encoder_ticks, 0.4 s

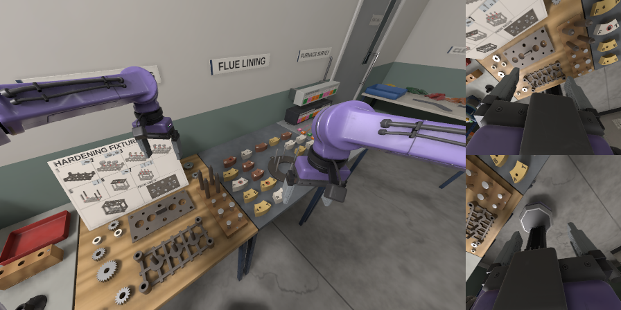R joints 152 45 54 118 -16 -103 89, 396 -168 1141, -1 0 -100, 0 -100 0, 94. L joints 151 34 35 87 -11 -103 59, 527 260 1161, -1 0 -100, 0 -100 0, 94. Torso joints 757. Base. Camera 143 6 1483, 77 5 -64, 7 -100 0
3780,2565,2662,3388,1862,876,3060,94,3767,2430,2442,3042,1928,881,2715,94,757,0,0,2048

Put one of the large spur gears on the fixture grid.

3776,2559,2663,3383,1861,878,3058,94,3763,2431,2441,3038,1926,883,2712,94,757,2,0,2090
